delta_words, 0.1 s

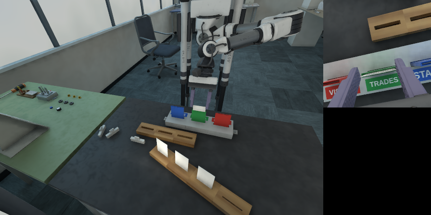R 126 399 505, -17 89 -43, -93 0 36, 54. Base. Camera 523, -6 62 78, 100 9 0

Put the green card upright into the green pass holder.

R down 15 tipaway 0 close 3 B500500500
